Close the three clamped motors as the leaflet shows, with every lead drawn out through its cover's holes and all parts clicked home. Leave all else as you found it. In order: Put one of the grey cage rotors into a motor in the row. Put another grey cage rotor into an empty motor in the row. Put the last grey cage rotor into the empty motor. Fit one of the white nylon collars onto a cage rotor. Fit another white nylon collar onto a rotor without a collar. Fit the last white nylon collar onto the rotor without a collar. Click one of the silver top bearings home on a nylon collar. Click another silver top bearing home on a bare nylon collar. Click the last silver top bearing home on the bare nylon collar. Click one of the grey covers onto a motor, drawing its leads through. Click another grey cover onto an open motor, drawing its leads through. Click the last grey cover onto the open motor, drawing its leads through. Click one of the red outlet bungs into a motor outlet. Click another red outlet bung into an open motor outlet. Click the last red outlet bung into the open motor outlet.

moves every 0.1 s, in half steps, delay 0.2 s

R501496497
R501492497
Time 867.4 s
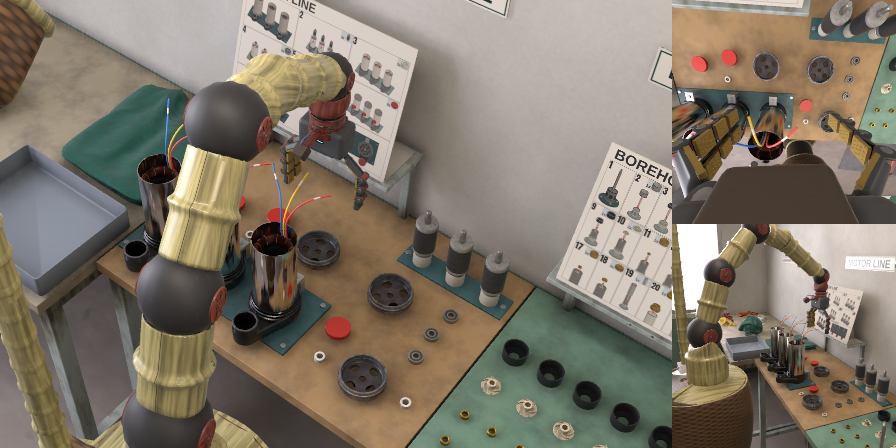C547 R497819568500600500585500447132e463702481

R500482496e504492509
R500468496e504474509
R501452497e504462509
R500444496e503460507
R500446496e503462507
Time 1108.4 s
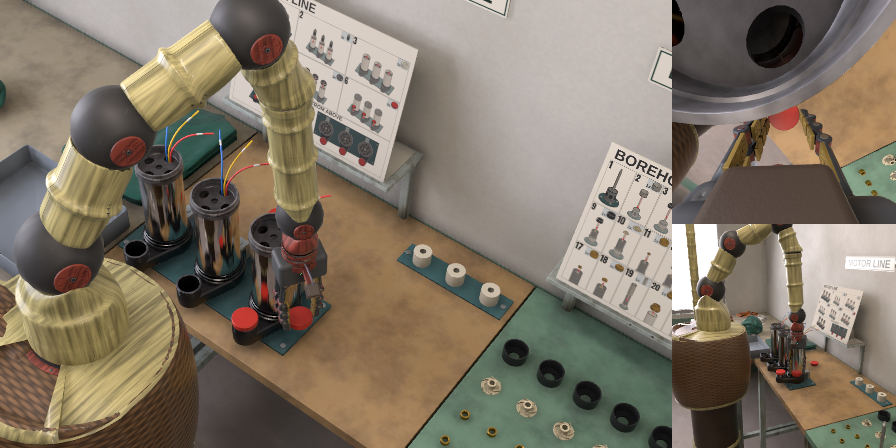C547 R481860530503600502596496529050e465688519

R446484498503518498500
R444484501503518498500
R440484511504518500500
R437484523506520499500
R427480538509526500500
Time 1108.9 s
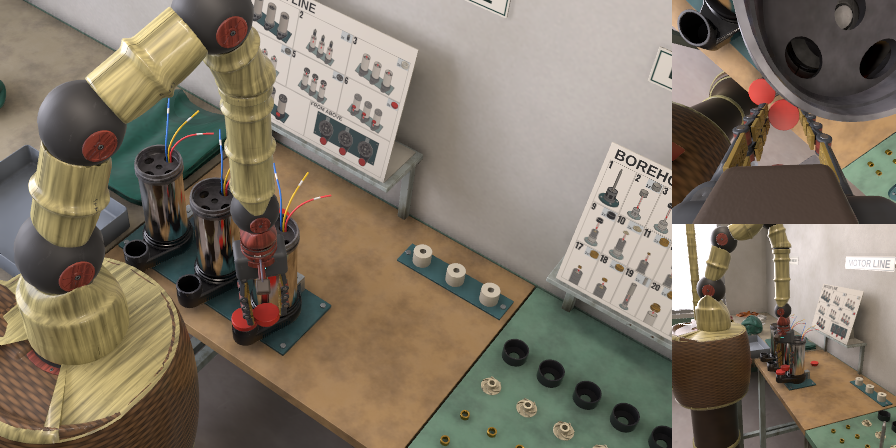C547 R468857530506600503599494514050e450685518

R415478549509530500500
R412478560512532500500
R413480566514532504500
R418480566514532508500
R426482561512528509500
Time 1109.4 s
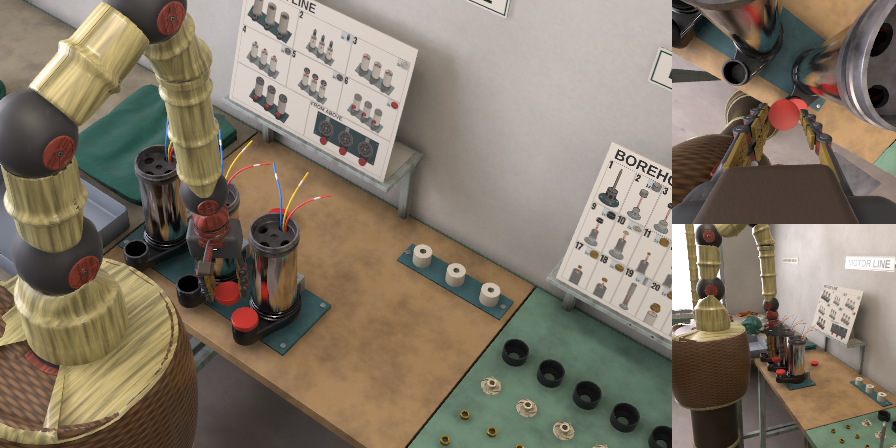C547 R445853544509599509598492484050e426682519

R440486554509524509500
R454492544507520508500
R468502529505512504500
R482512517504506503500
R492518507
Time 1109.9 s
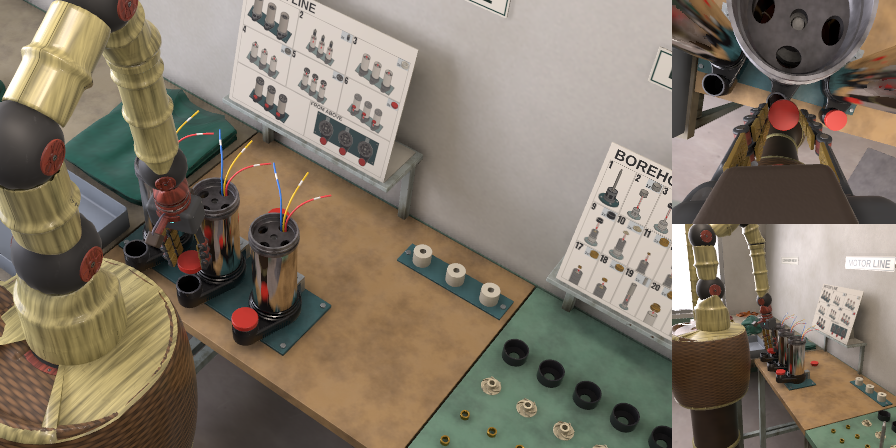C547 R431851556507599514594498465050e416682522

R497516499
R501508497
hold
R502496499500500500500
hold
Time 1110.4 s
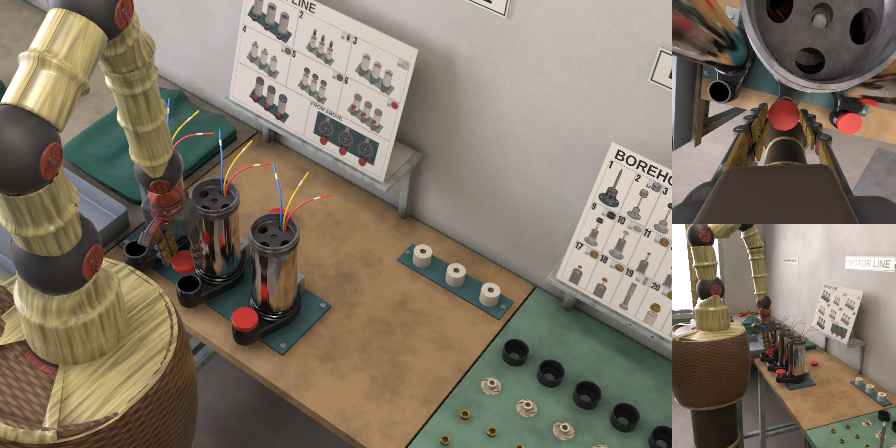C547 R429855557507599515593499464050e415686521

hold
hold
hold
R502498495
R503498494
hold
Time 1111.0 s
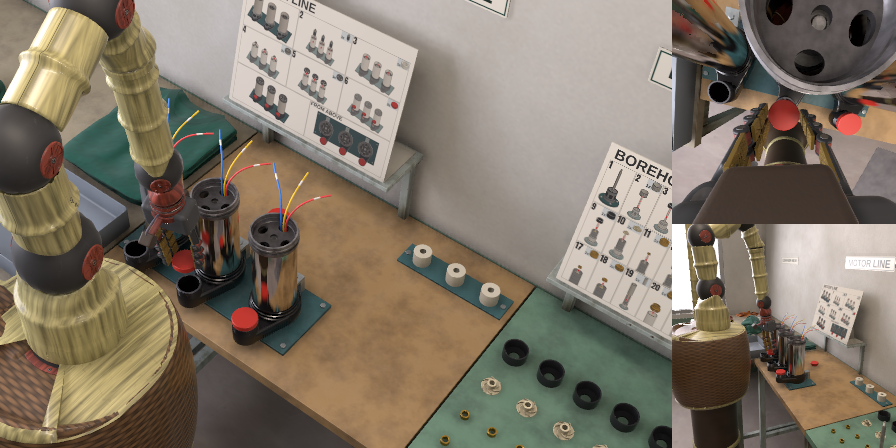C547 R429855558507599515593499464050e415686522

hold
hold
hold
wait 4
R501508497
R501520497
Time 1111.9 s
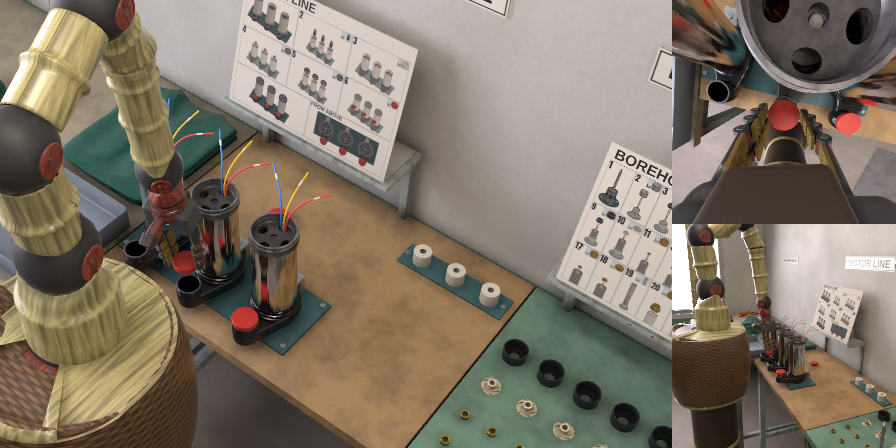C547 R430855557507599515593499464050e416686522

R500536496
R498544497
R498542497
R501532497
R501524497
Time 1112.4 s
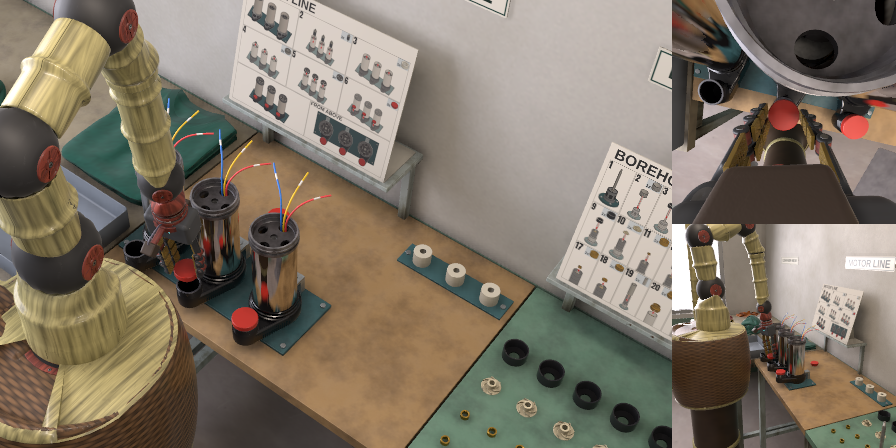C547 R430863557507599514593499463050e416696522

R500522496
R500518496
R500514496
R501512497
R498516497
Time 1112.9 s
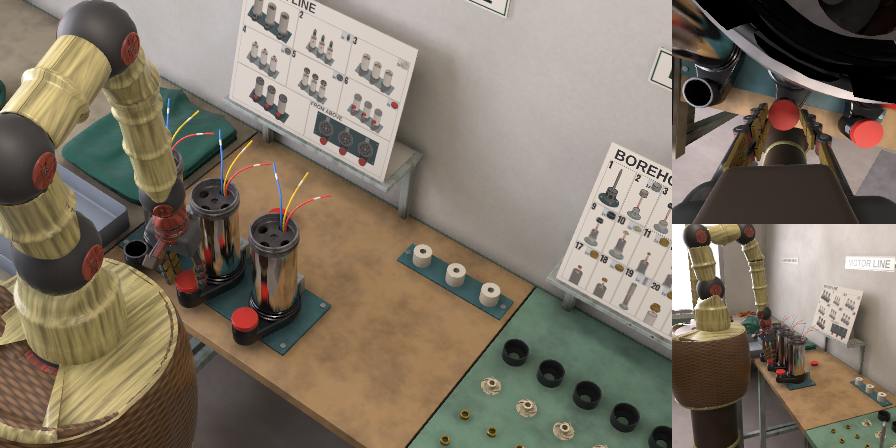C547 R430870557507599515593499463050e415701521

R498518497
hold
R498514497
R498510497
R498502497
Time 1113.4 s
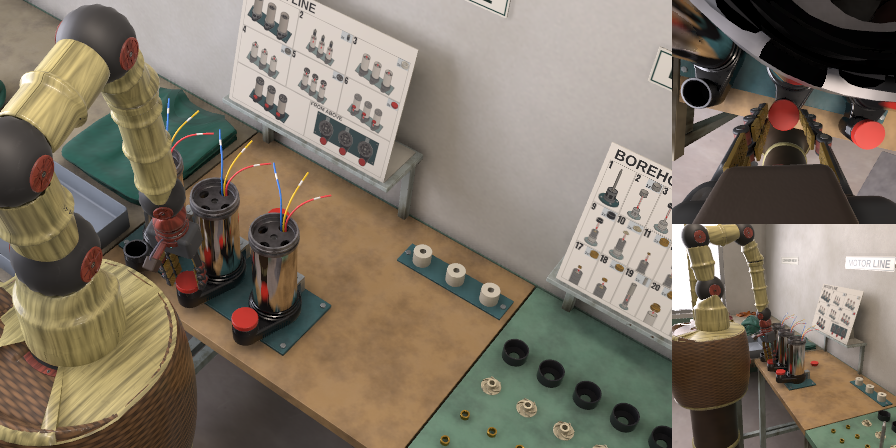C547 R430870557507599515593499463050e415702521

R498496497
hold
hold
R498496497500500500518
hold
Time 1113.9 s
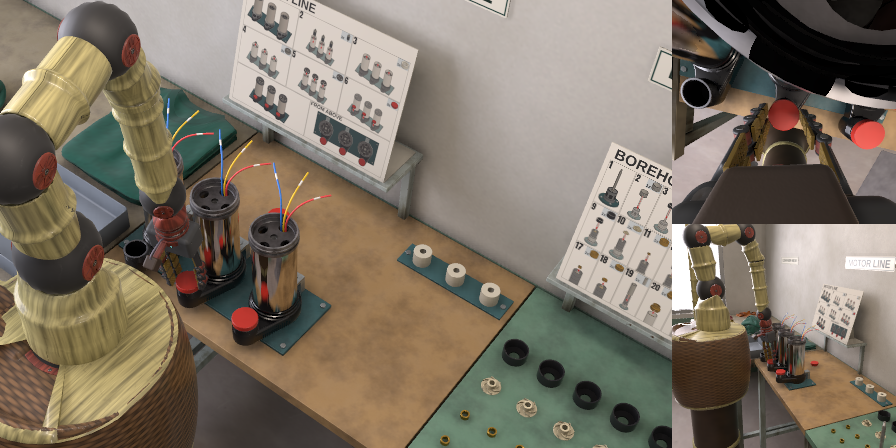C547 R430870557507599515593499463050e415701521

hold
hold
hold
R501496497
hold
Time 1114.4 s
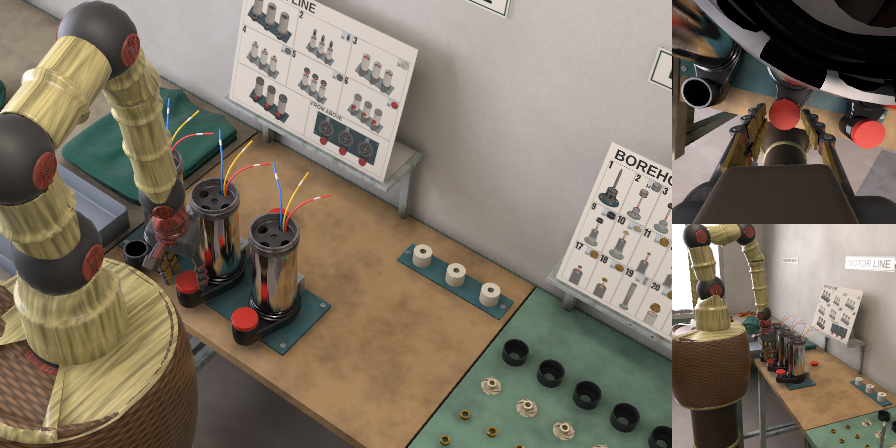C547 R429870557507599515593499463068e415701522

hold
R501496497
R501486497
R501472497
R501454497
R501438497500498500500
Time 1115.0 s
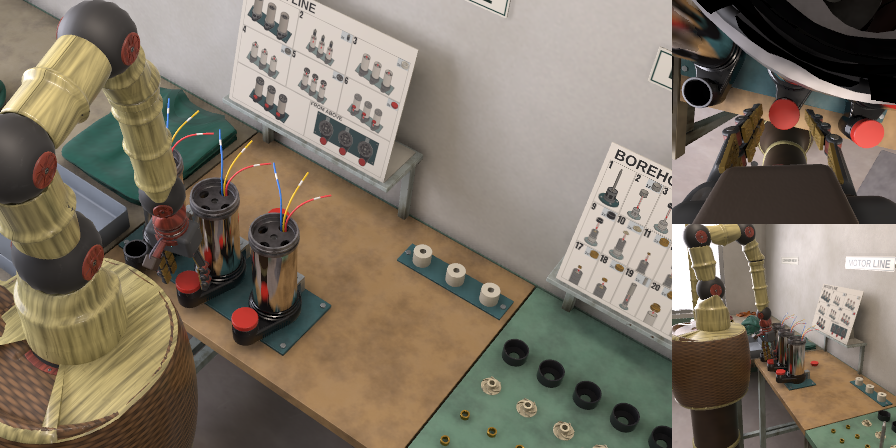C547 R430868557507599515593499463068e415699521

R503420501500496500500
R503410501498492501500
R504414503498492501500
R505426502498494501500
R505432502498494501500
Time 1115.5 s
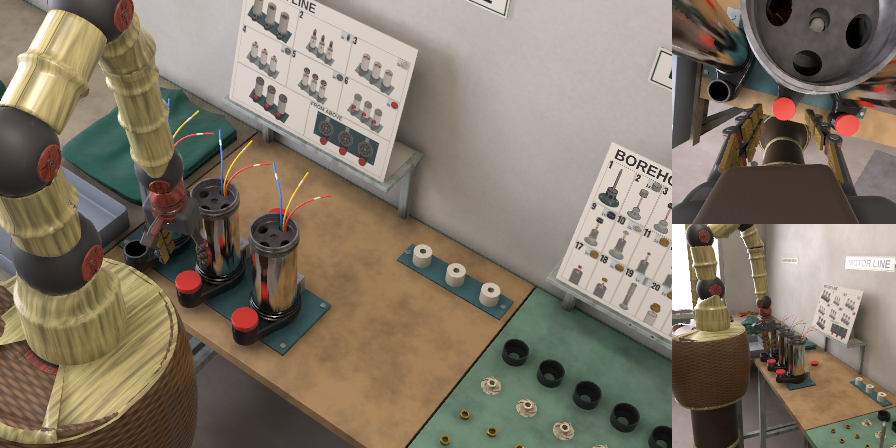C547 R430849557506599515595499467068e416679521

R504446500498494501500
R504466500
R504480500500498500500
R504482500
R503480498500498500500
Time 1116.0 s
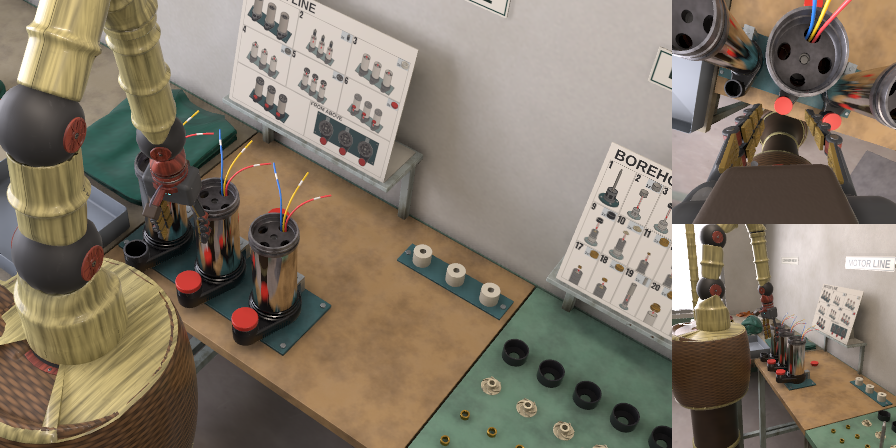C547 R431836559505599515596500471068e417667523

R502480499500498500500
R501482502500498500500
R501482502500498500500
R503480498e496494484
R508480498500498500500e493494474
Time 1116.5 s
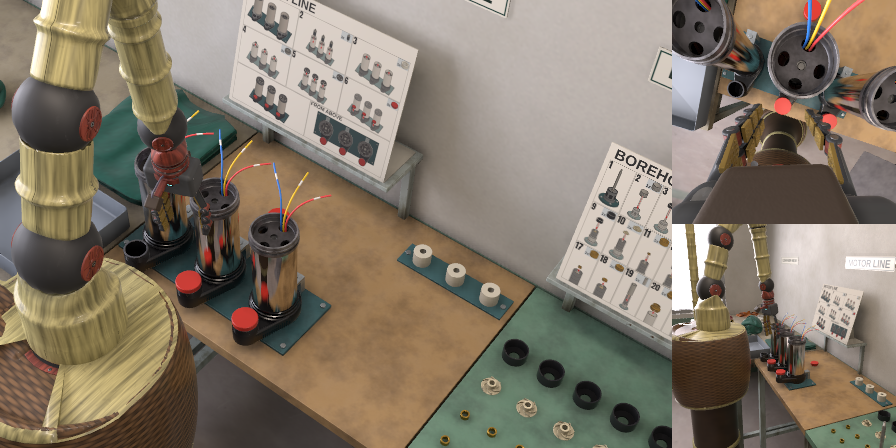C547 R432831559505599515596500473068e418662523

R508476493e491494466
R512464498500498500506
R525456511501494502500
R540440531504490503500
R536446528
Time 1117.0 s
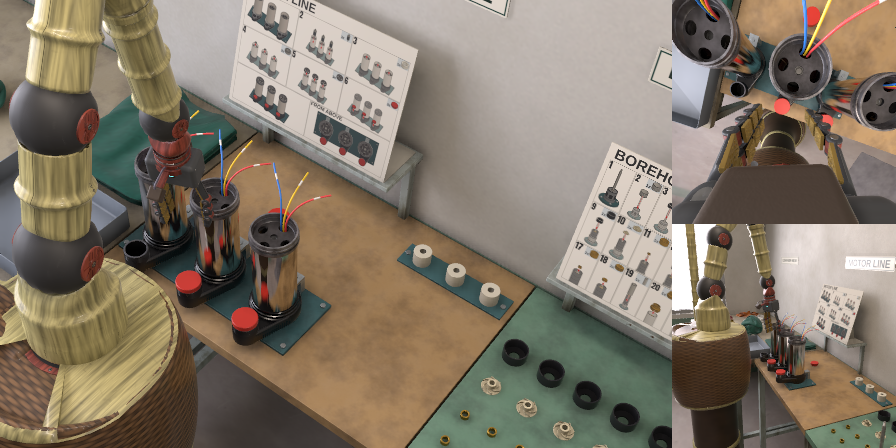C547 R434824561503599516597501476068e416659515

R516476509
R503496498500500500500
hold
hold
hold
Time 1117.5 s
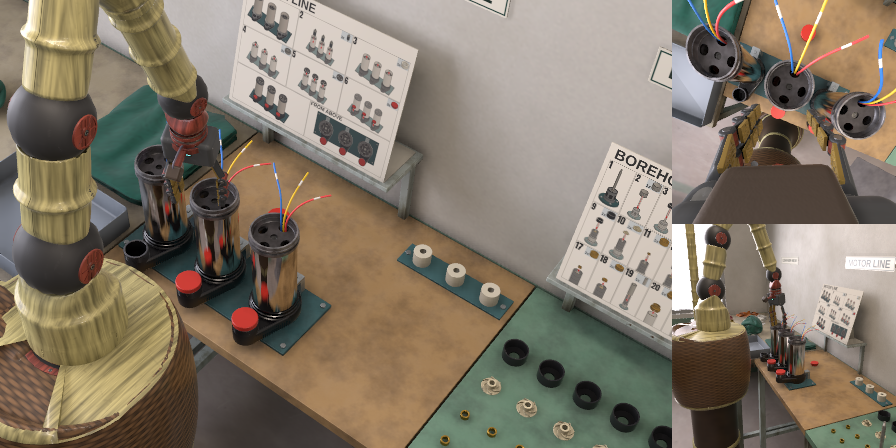C547 R439818565502599517598502479074e415657510

hold
R501496497
R500496500
R500494504502498499500
R502494508504498500500
R505492513506498499500
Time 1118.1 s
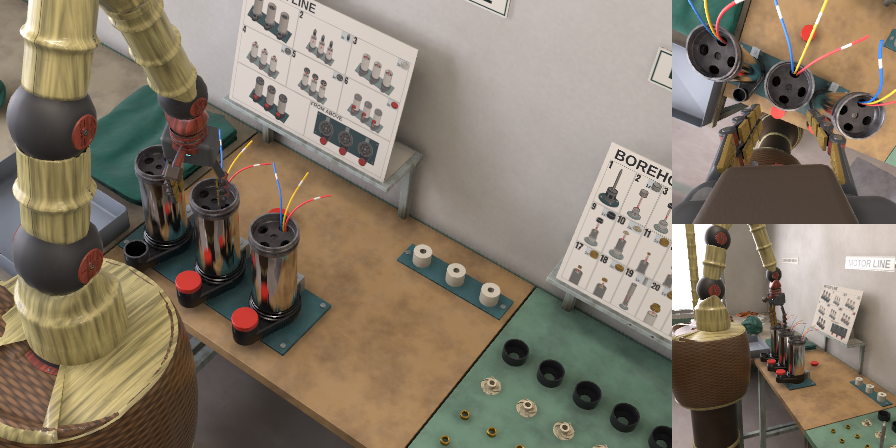C547 R439818565502599517598502479074e415657510

R506490519508498498500
R507486526510498497500
R511484528511498499500
R514482533511498496500e504500507
R518480536513498495500e504500507
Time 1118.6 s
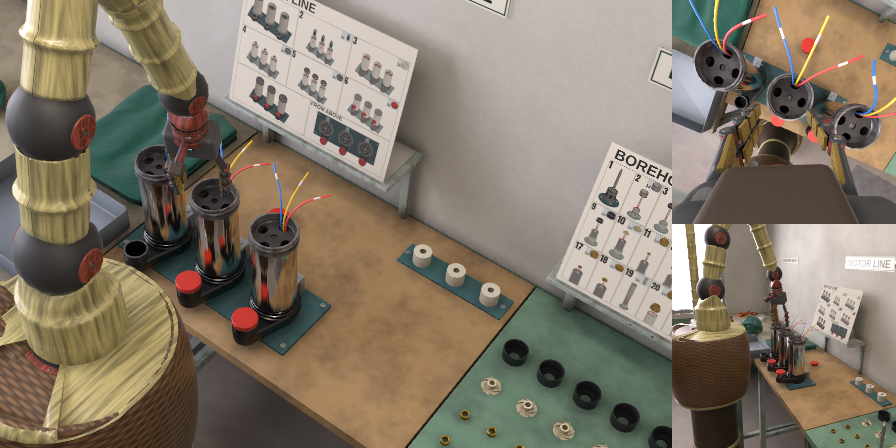C547 R440815571503597524598501481074e415657509

R520478537514498492500e502500503
R525476537515498490500e501502502
R529472539515498490500e500500500
R533470539514498488500e501500502
R536468537513498486500e501500502
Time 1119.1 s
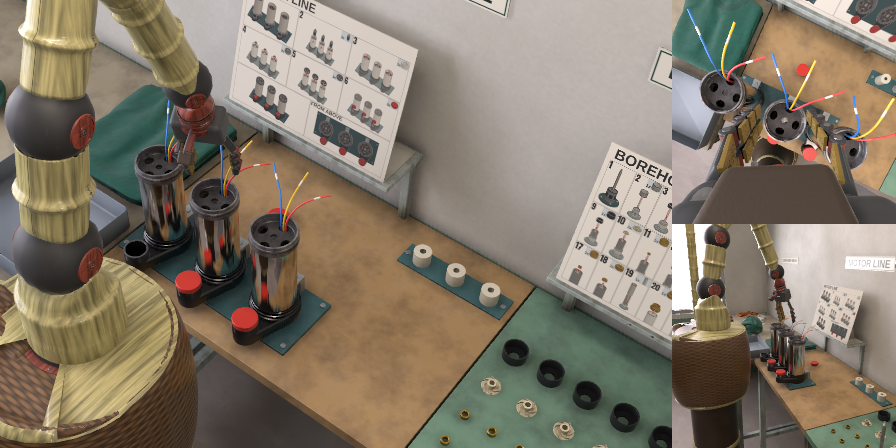C547 R445811581509593534598497483074e414657509

R539466533510500485500e500500500
R541466528507502484500e500500500
R541466525507502484500
R541468521505502484500
R541472512502502483500
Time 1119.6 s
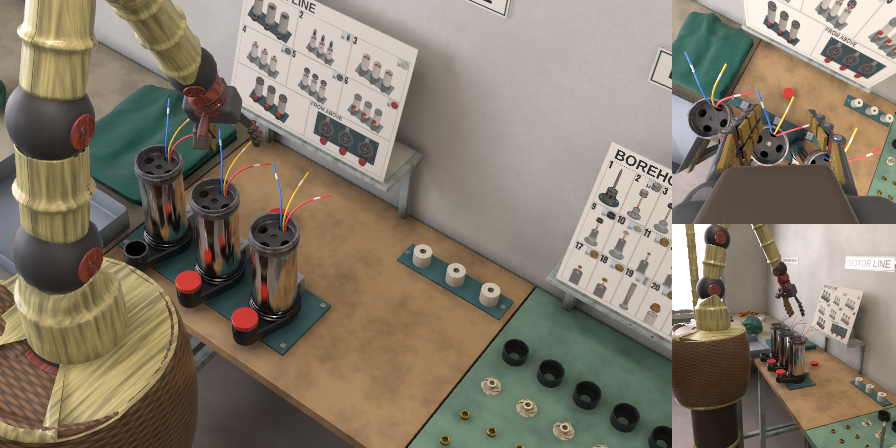C547 R455803590521588542597486482074e414656508

R541474507498502485500
R536472503495504487500e498502501
R531474499493504488500e493508492
R524480489491502491500
R523468492489502492500
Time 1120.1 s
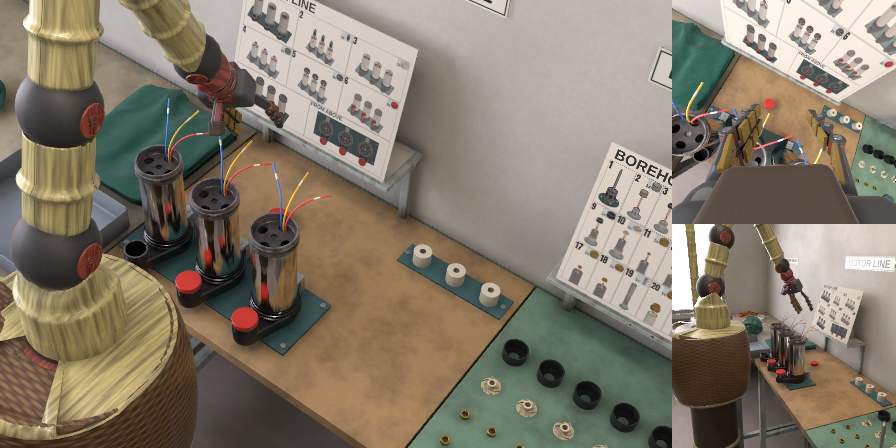C547 R465798594532585543595474480074e414656508

R517480489486502496500
R509488491488500500500
R501490490490498503500
R495490491491498505500
R489490492491496505500
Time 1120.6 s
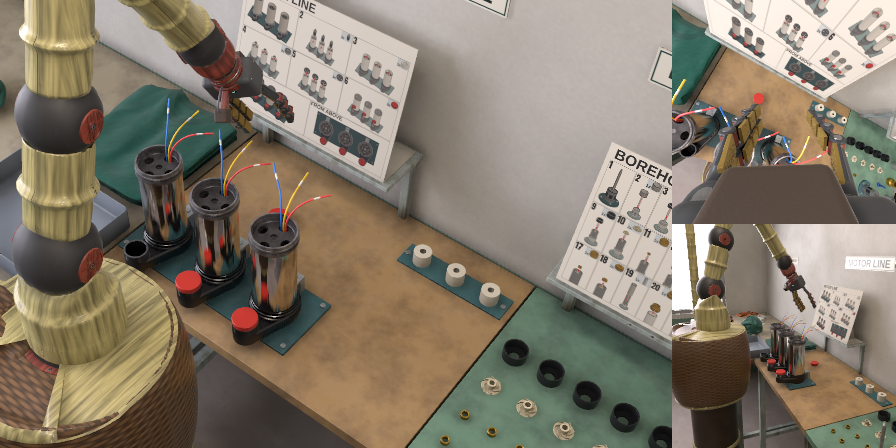C547 R469794592535587534593469482074e413655506

R484492495492494507500
R483492498493494508500
R481494499494494510500
R480494502496494509500
R479494503499494510500
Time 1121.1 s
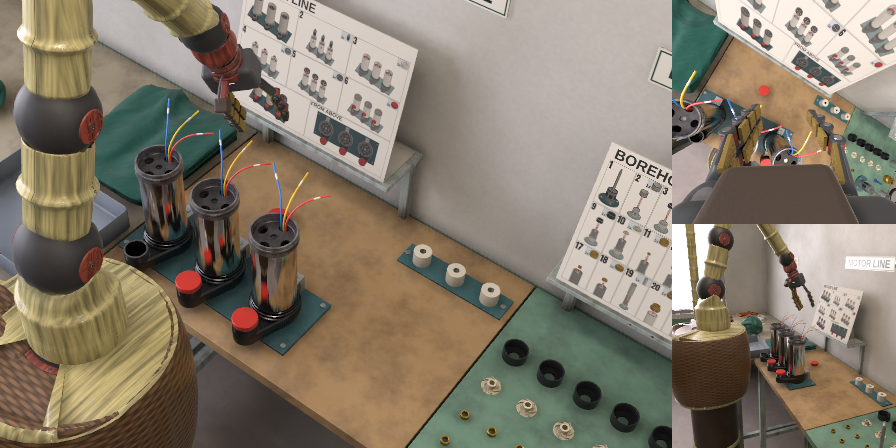C547 R465792591529591528596473489074e412655505

R479492503499494510500
R480492502500494509500
R484492504499494507500
R486494503501494506500
R488494502501496506500
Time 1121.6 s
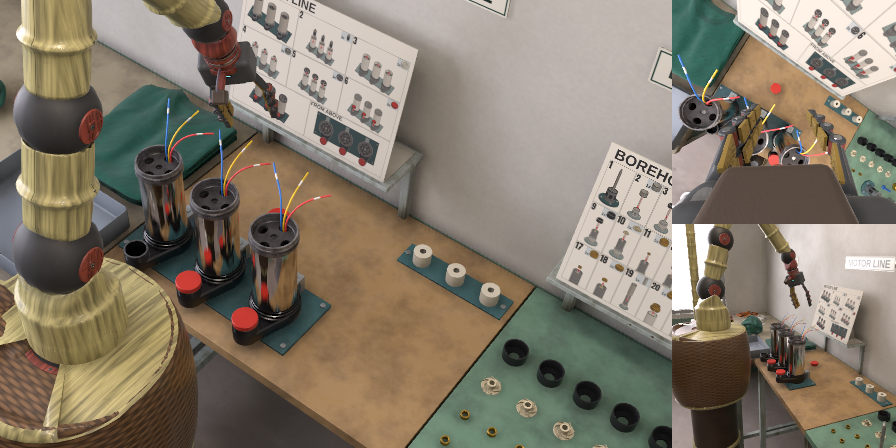C547 R460791593520594528598481494074e412655505

R491494500
hold
hold
hold
R509500500501498502500
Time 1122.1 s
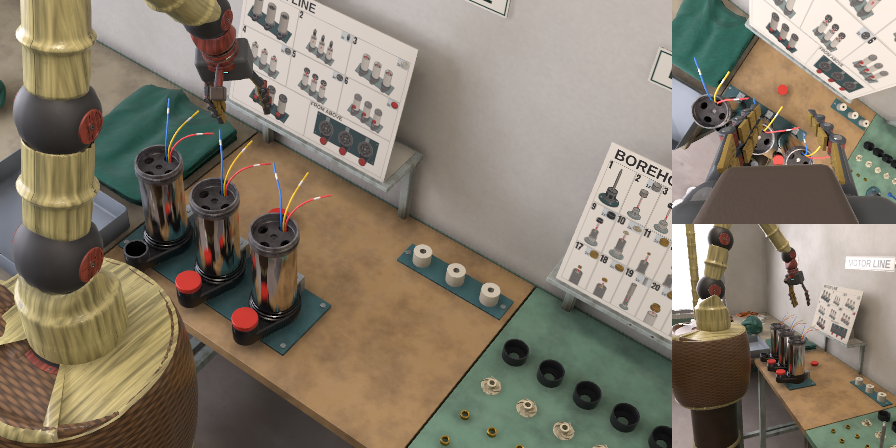C547 R457790594516594529599484497074e412655505

R521504504499498503500
R539514513497496502500
R553524517497496502500
R553532517497496502500
R546530513498496501500
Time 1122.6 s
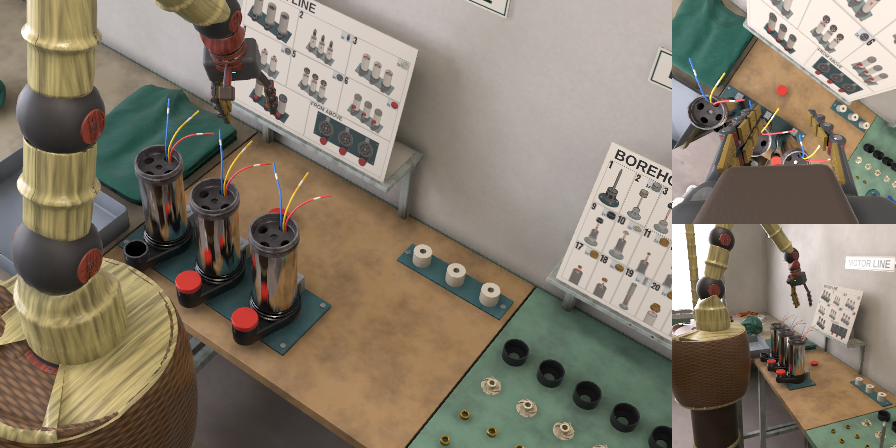C547 R463792596514595528599486499074e417657511

R538530511498496501500
R534532508498496501500
R539544513498496501500
R543558515497496504500
R542578518496494505500
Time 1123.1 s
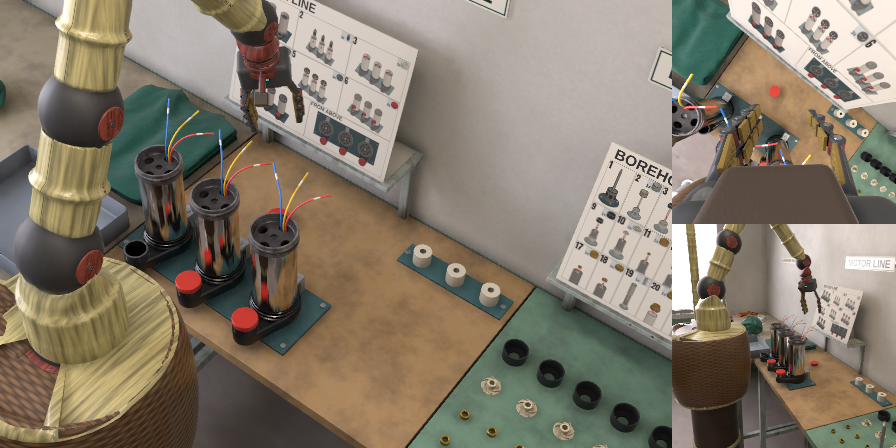C547 R474802601511596525599488503074e427663522

R537590521497494504500
R526598522497492502500
R512598521497492502500
R497598520497492504500
R486598519496494505500
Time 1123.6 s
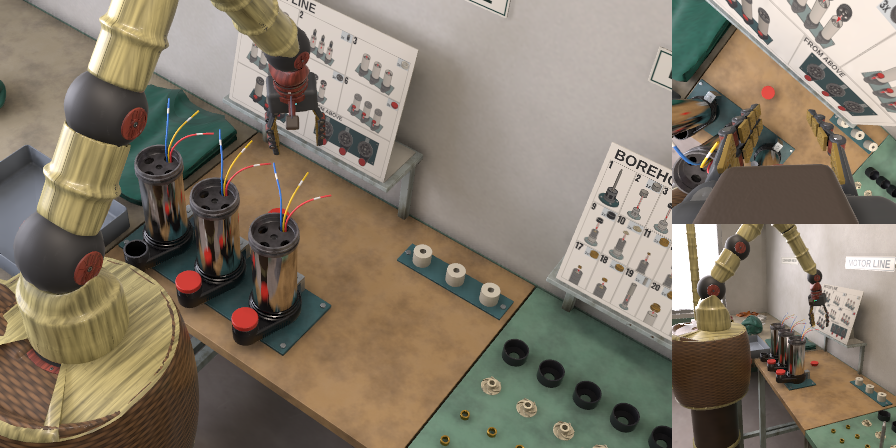C547 R484825607506597522599492510074e442679539

R476598518495494503500
R469598519497492502500
R461596517497492502500
R460592518497494502500
R464580513497494504500
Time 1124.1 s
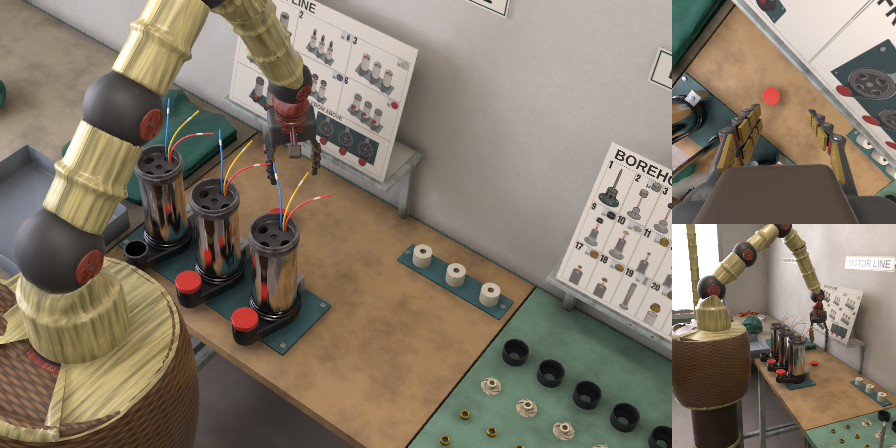C547 R478854614501599517598497517074e448697555

R473568508500494504500
R486546503503496505500
R492528498
R497508499501500502500
hold
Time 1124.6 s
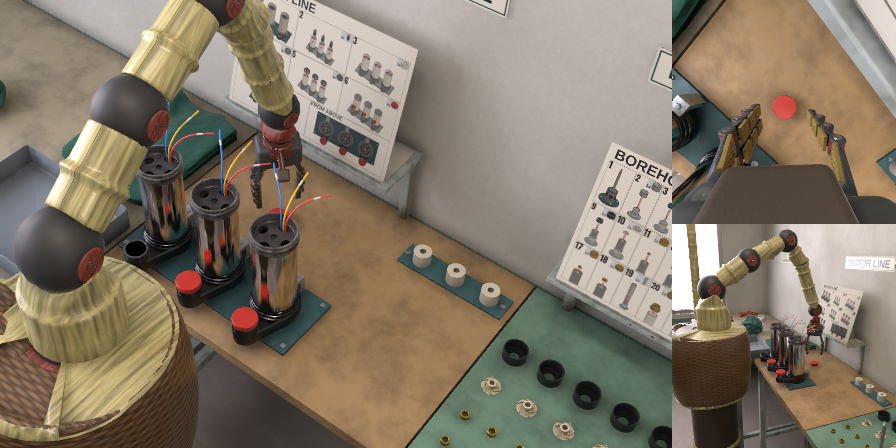C547 R472870616497599515598500521074e450710563

R499496498
hold
R501498497
R501506497
R503516498
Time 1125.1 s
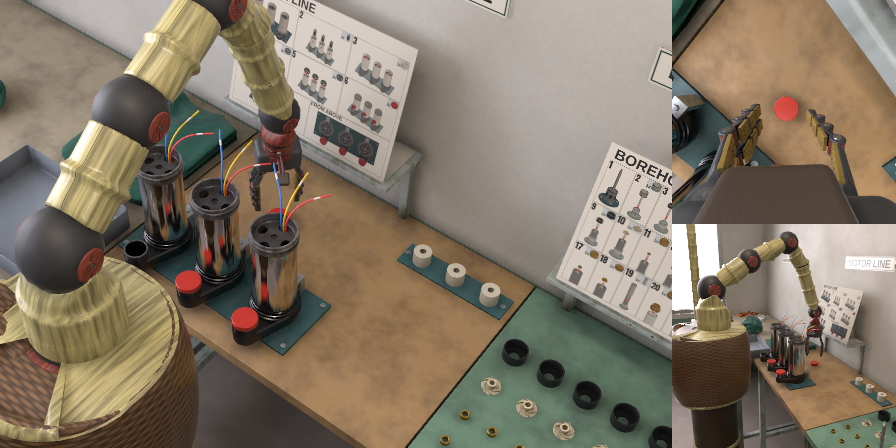C547 R472871617496599515598500521074e450710564

R503528498
R503536498
R501540497
R501536497
R501528497
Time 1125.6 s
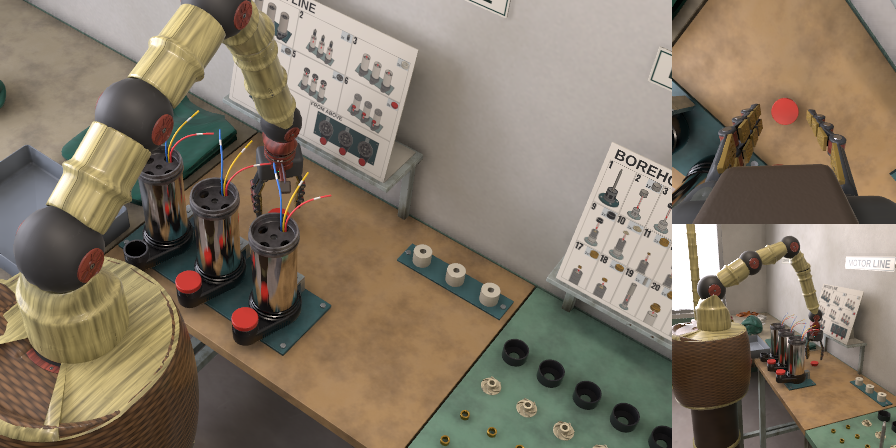C547 R472880617496599515598501521074e452717566

R500520496
hold
R501500497
hold
R498498497500500500466
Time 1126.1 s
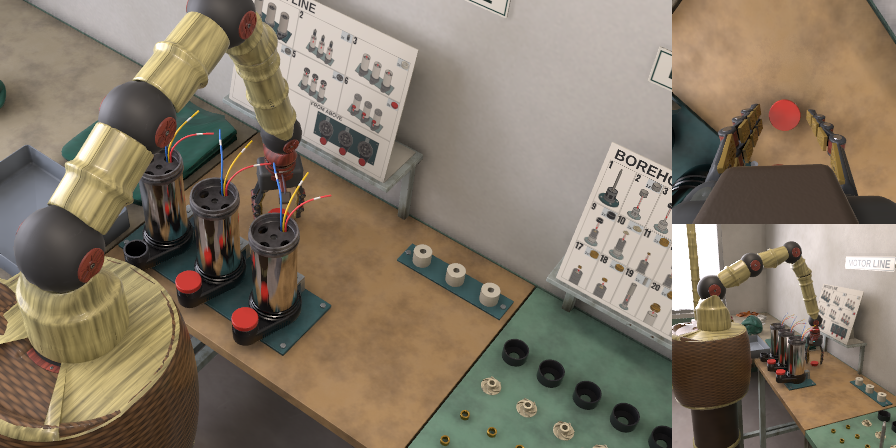C547 R473885617496599515598501521074e453722568

hold
hold
hold
hold
hold
hold
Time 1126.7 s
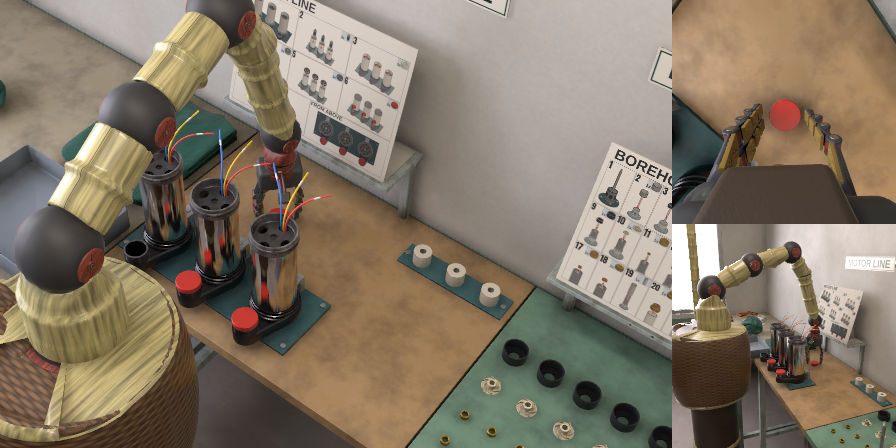C547 R472885617496599515598501521060e452722568

hold
hold
hold
hold
hold
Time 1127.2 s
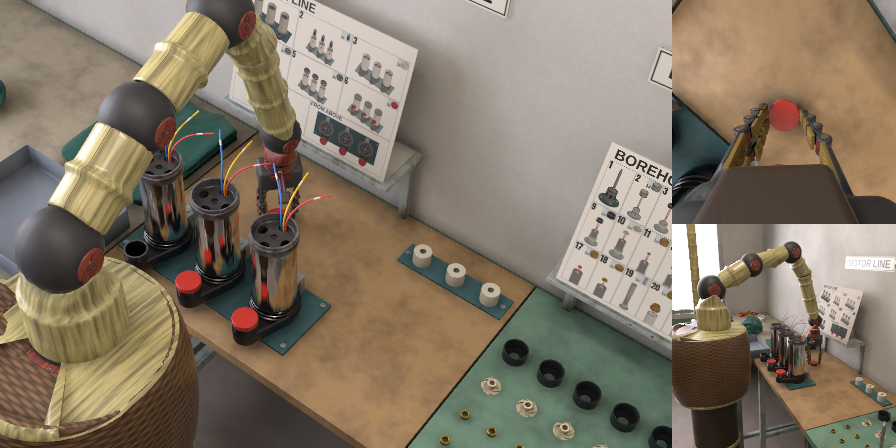C547 R472885617496599515598501521050e452722568

R501486497
R501472497
R500446500501502497500
R498424501
R496404505499502498500
R494394506498504501500
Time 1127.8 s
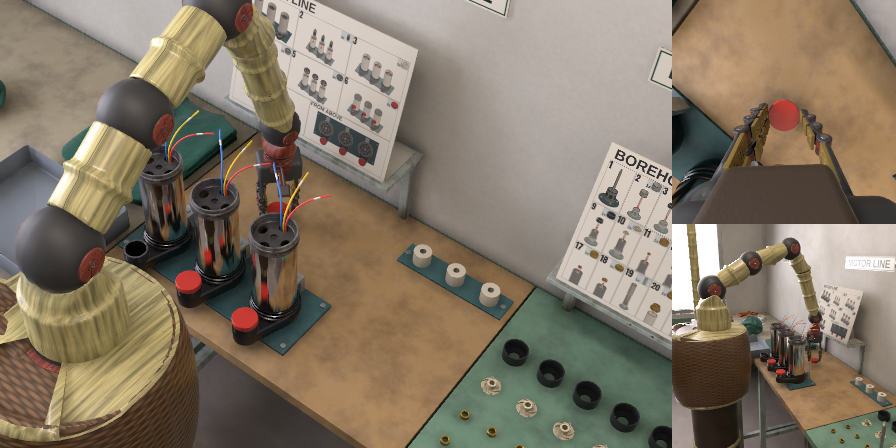C547 R472875617498599516598499520050e450713565

R491388512
R487388518499504503500
R482390526
R476394527501504502500
R470396524
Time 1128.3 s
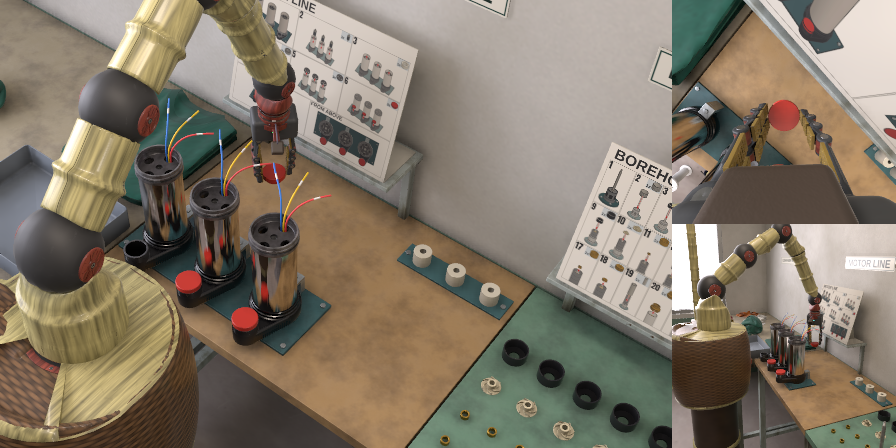C547 R469845622498599515599500516050e441694556

R462394519500504500500
R457394505498504501500
R449398494498504501500
R444408478501504502500
R439414468
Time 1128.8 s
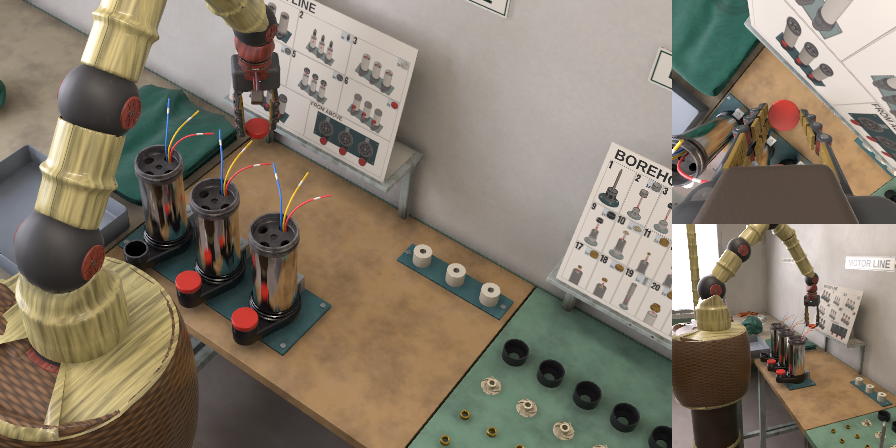C547 R459821625498599515599500513050e429679546

R438428459498502501500
R441442455498504501500
R452460458
R459470463
R453476457498502501500
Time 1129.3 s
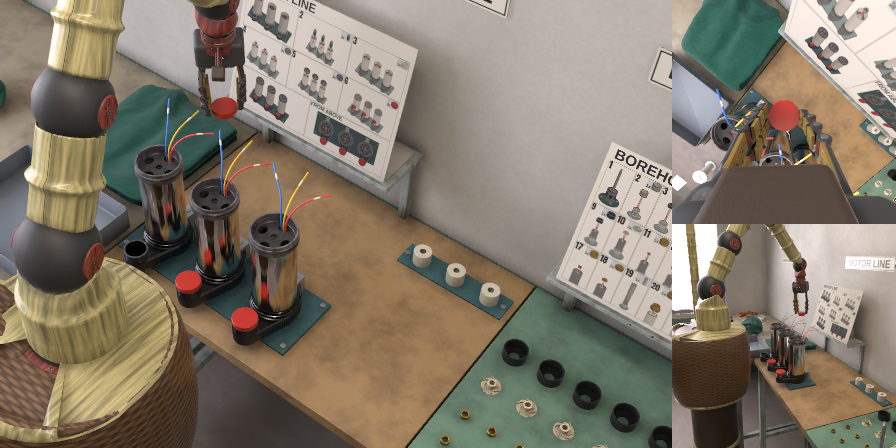C547 R443804615499599516600499510050e418666531

R440476446
R427480431498504501500
R422488422499504503500
R421502420499504503500
R423514424
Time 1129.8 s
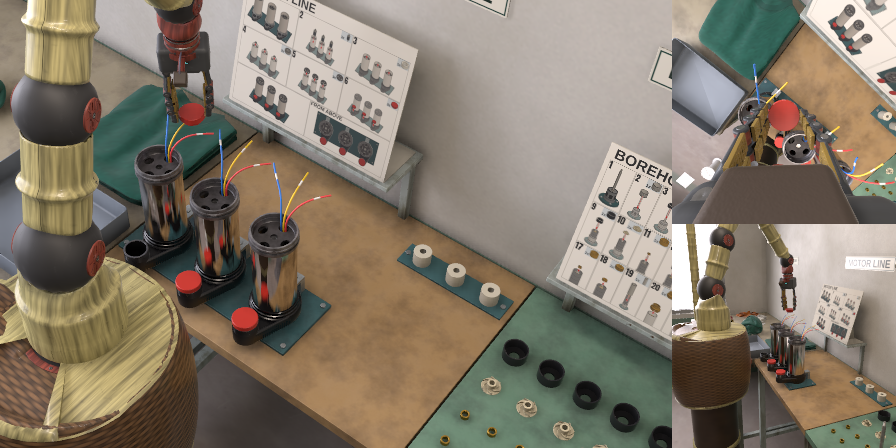C547 R425800599500599516600499507050e409659517

R425530430498504501500
R426540436
R431554445499504503500
R441568455501504502500
R459586468
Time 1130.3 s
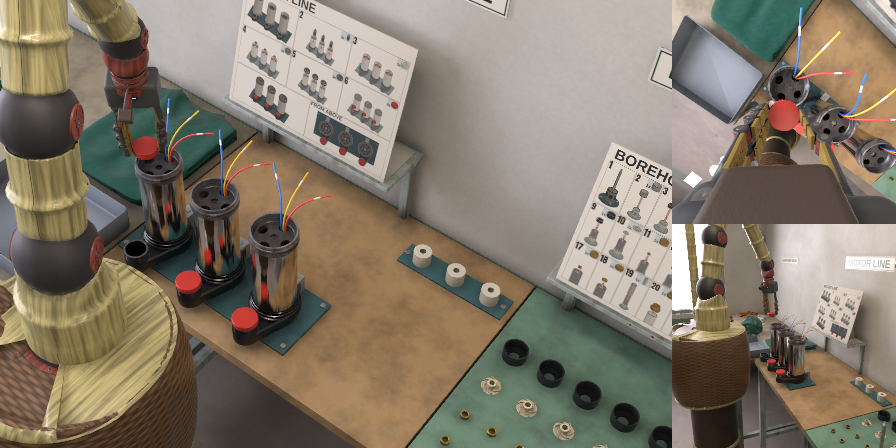C547 R407809584500599516600499504050e402657512

R476596481501502502500
R487604489501504502500
R493606492
R496600493500504500500
R496588493
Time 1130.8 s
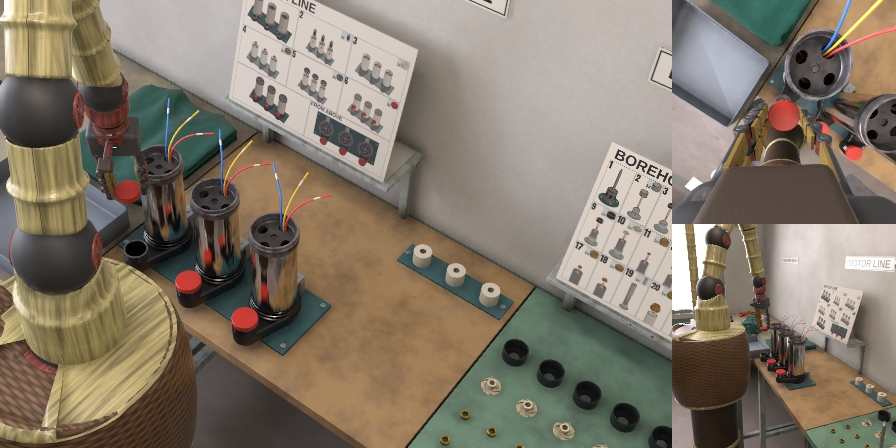C547 R401838579500599515600500500050e400668535

R497566495503502501500
R500548496
R501532497
R503522496
R501510497
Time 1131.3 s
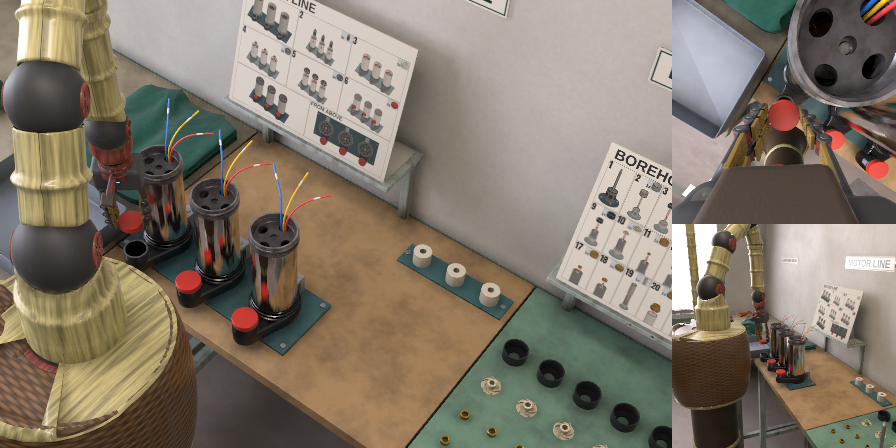C547 R400852579500599516600500499050e400681551

hold
hold
hold
hold
hold
hold
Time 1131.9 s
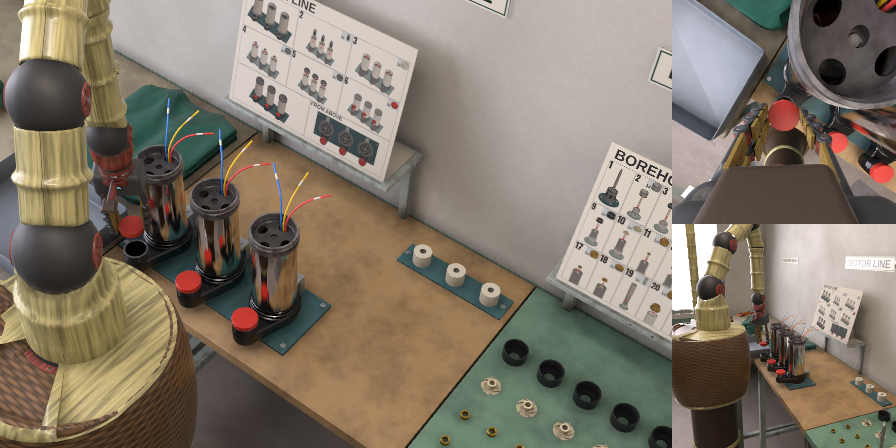C547 R400854579500599516600500499050e400683553

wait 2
R501508497
R501522497
R500538500
R498546501
R500546500
R499538498
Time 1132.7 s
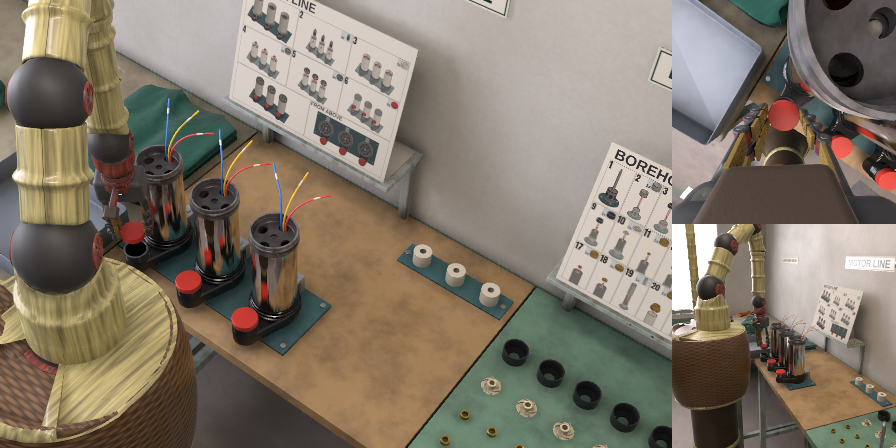C547 R400862580500599515600500499050e400690559

R501528497
R500524496
R500520496
R499514498
R501514497
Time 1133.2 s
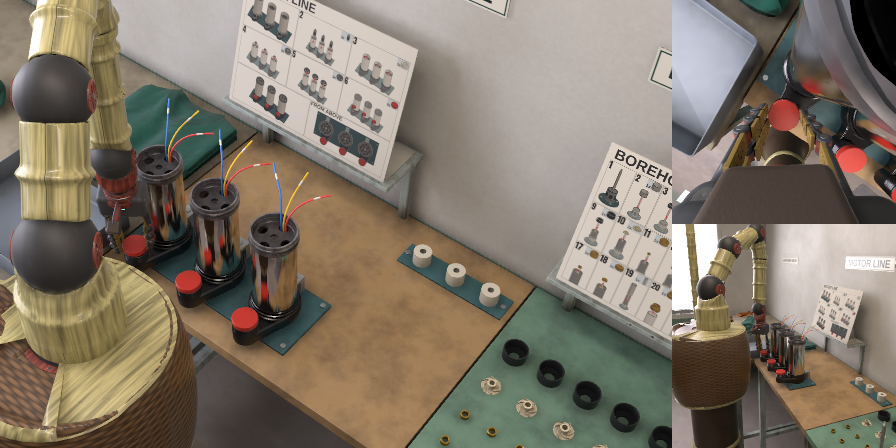C547 R400870580500599516600500499050e400698565

R499518498
R499522498
hold
R499518498
R499512498
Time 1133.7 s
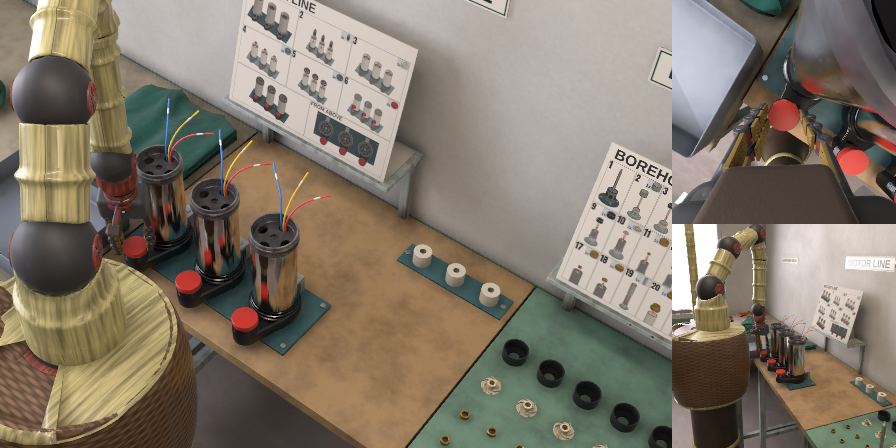C547 R400870580500599517600500499050e400699566

R499506498
R499498498
hold
hold
R500496496
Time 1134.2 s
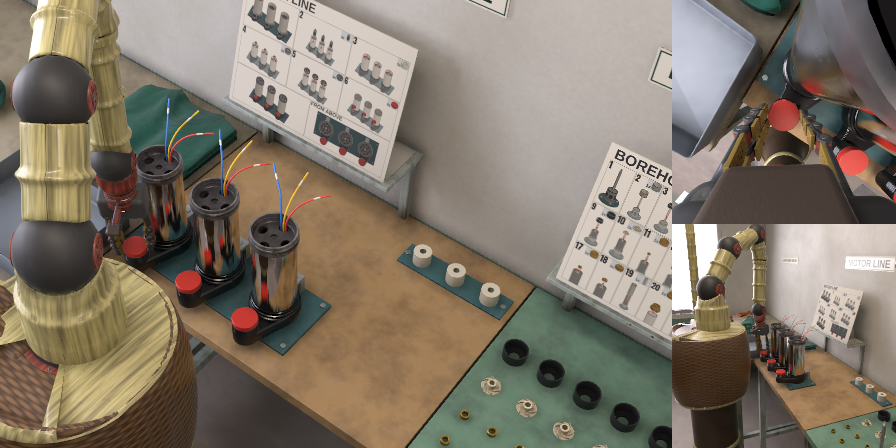C547 R400870580500599516600500499050e400698565

hold
hold
hold
R500496496500500500518
hold
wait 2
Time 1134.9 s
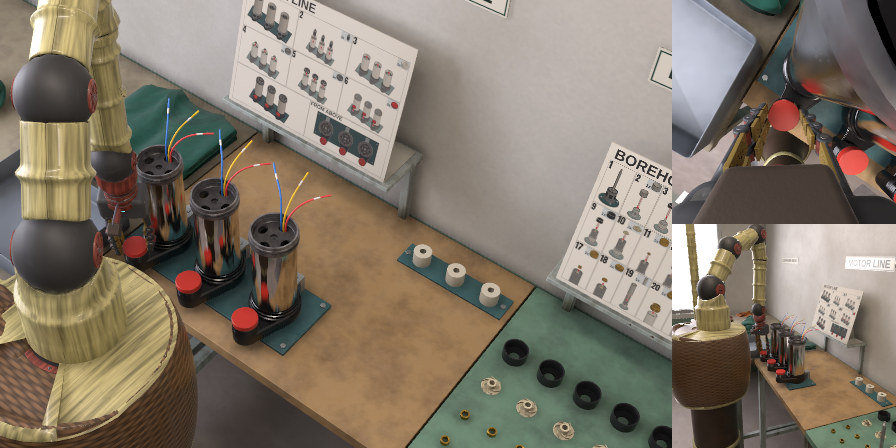C547 R400870580501599516600500499050e400698565

hold
hold
hold
R502488499
R500478500
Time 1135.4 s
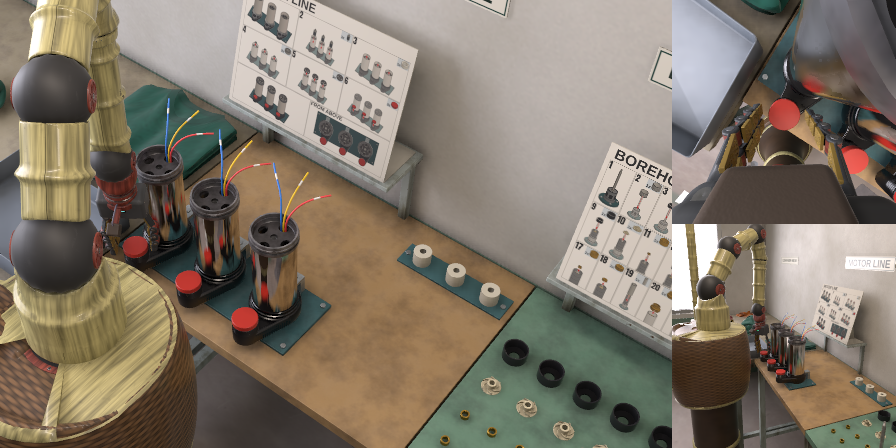C547 R400870579500599516600500499068e400698565

R500460500
R499444498
R499442494498502501500
R497450490498502501522
R495452487496500500500
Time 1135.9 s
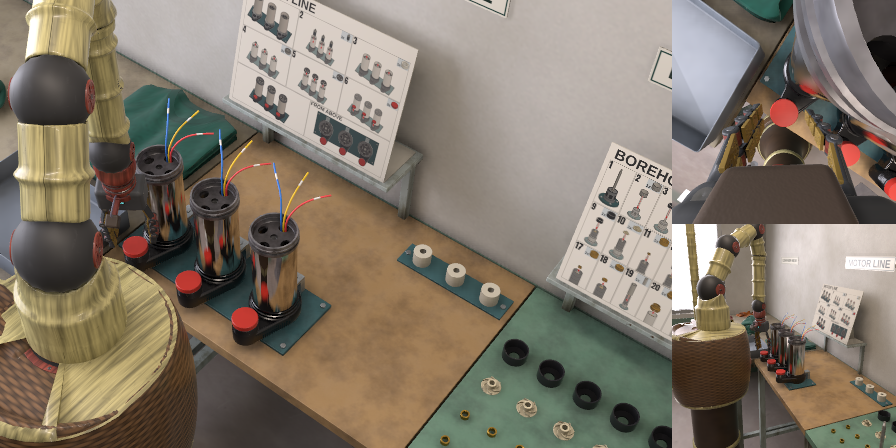C547 R400861580500599516600500499068e400688558

R490448483
R487440480494500501500
R484436479494500501500
R483436486494500501500
R485442490494500501500
